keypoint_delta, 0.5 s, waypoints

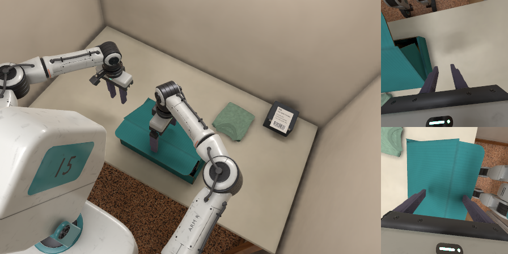R 8 980 485, -2 100 -3, -48 -3 -87, 120. L -181 1032 671, 0 100 0, -87 0 49, 40. Base. Camera 1179, 9 88 47, 99 -11 0

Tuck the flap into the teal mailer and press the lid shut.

R485500472499501499499500499 L500500500 B530500500
